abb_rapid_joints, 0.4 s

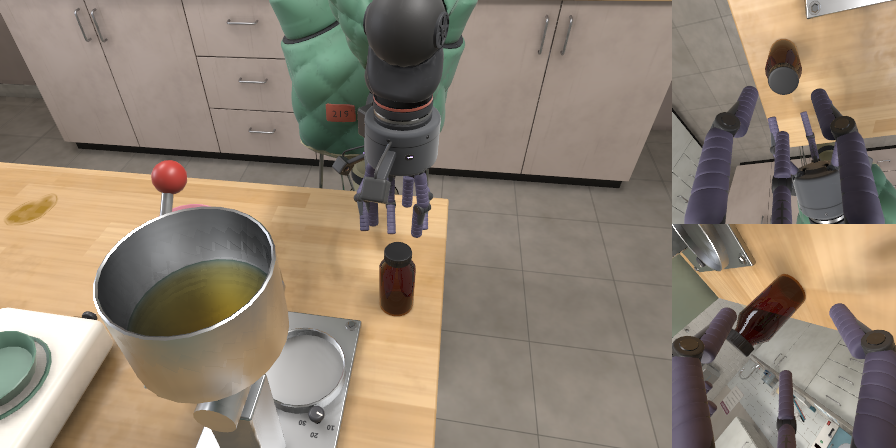R joints -31 28 58 76 -126 36 44, 568 115 964, 73 13 -67, -66 -11 -74, 86. L joints -7 46 5 72 -23 62 -144, 642 129 1060, -1 0 -100, 29 -96 0, 53. Torso joints 314. Camera 1127 170 1488, -72 -18 -67, -20 98 -6
T_ROB_R: MoveAbsJ [-31.3,28.3,58.0,76.5,-126.0,36.0,44.0], vmax, fine, tool0;
T_ROB_R: g_MoveTo 85.9;
T_ROB_L: MoveAbsJ [-7.3,46.4,4.9,72.1,-22.9,61.6,-143.7], vmax, fine, tool0;
T_ROB_L: g_MoveTo 53.2;
Set_torso [314.0];

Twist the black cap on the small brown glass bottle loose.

T_ROB_R: MoveAbsJ [-28.3,38.0,54.6,67.2,-126.9,33.8,41.4], vmax, fine, tool0;
T_ROB_L: MoveAbsJ [-5.4,48.9,7.6,73.0,-25.0,54.9,-142.2], vmax, fine, tool0;
